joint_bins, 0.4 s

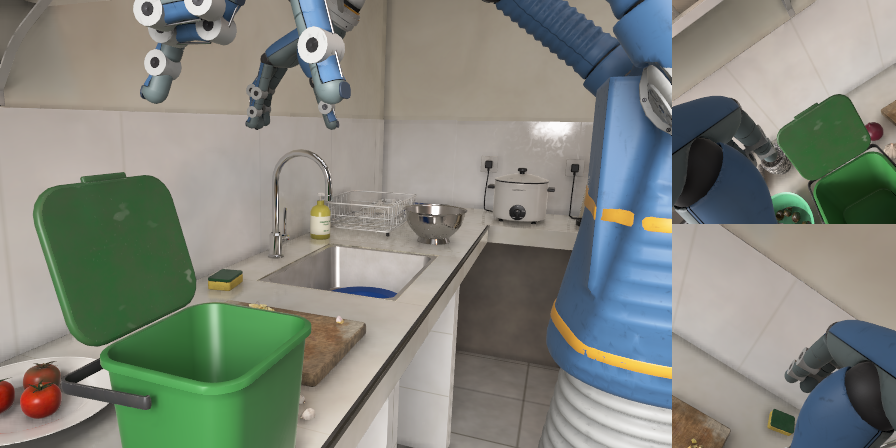R joints 132 6 63 84 98 64 -106, 728 72 451, 0 0 -100, 100 0 0, 154, tips 26 -17 196, 37 167 199, 7 168 200, -22 168 194. L joints 147 -3 -76 107 -106 72 81, 470 675 481, 0 0 -100, -100 0 0, 111, tips 27 18 196, 27 -167 197, 10 -70 122, -19 -65 107. Torso joints 331. Camera 197 1092 446, 38 -91 -19, -92 -39 2

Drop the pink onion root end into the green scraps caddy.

128 128 128 128 128 128 128 255 128 128 128 128 128 128 128 128 128 128 128 128 129 117 139 139 129 131 114 143 128 116 129 128 144 129 128 128 128 128 128 128 128
